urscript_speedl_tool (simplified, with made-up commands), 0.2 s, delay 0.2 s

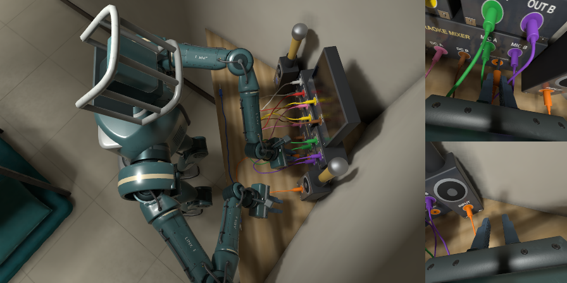R 178 1067 145, 77 63 -11, -14 0 -99, 24. L 254 1097 343, 76 65 9, 11 0 -99, 13. Base. Camera 1981, -5 94 35, 100 5 0

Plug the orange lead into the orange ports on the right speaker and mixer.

right: speedl(in_tool([0.000, 0.000, 0.000, 0.00, 0.00, 0.00]), a=5)
right: rq_move(199)
left: speedl(in_tool([-0.038, 0.002, 0.034, 0.00, 0.00, 0.00]), a=5)
left: rq_move(255)
set_base([0.000, 0.000, 0.00])
